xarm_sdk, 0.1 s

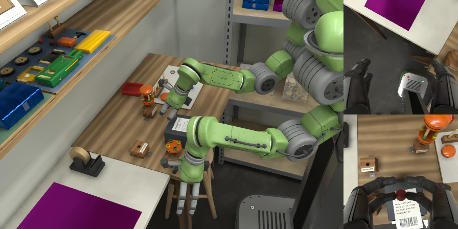R 547 -24 131, 41 -12 -91, -28 -96 0, 14, tips 18 -15 131, 18 15 131, -18 17 131, -18 -17 131. L 431 343 151, 25 7 -97, 26 -96 0, 126, tips 18 74 147, 18 -74 147, -18 -74 147, -18 74 147. Base. Camera 304 907 979, 18 -73 -66, -98 -18 -7
right.set_servo_cartesian([546.7, -24.2, 131.0, 179.7, -25.0, -16.1])
right.set_gripper_position(94)
right.move_thumb(18.4, -14.9, 130.6)
right.move_index(18.4, 15.0, 130.8)
right.move_middle(-18.4, 17.4, 131.1)
right.move_ring(-18.4, -17.2, 131.0)
left.set_servo_cartesian([430.6, 342.7, 150.6, -179.9, -14.9, 15.3])
left.set_gripper_position(850)
left.move_thumb(18.4, 74.0, 146.6)
left.move_index(18.4, -74.1, 146.5)
left.move_middle(-18.4, -74.1, 146.5)
left.move_ring(-18.4, 74.1, 146.5)
base.move(0.0, 0.0, 0.0)

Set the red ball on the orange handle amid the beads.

right.set_servo_cartesian([536.2, 26.4, 138.2, 179.7, -25.0, -14.0])
right.set_gripper_position(90)
right.move_thumb(18.4, -14.8, 130.6)
right.move_index(18.4, 14.7, 131.0)
right.move_middle(-18.4, 0.3, 122.1)
right.move_ring(-18.4, -0.3, 122.0)
left.set_servo_cartesian([430.6, 342.5, 150.6, -179.9, -14.9, 15.3])
base.move(0.1, 0.0, 0.0)
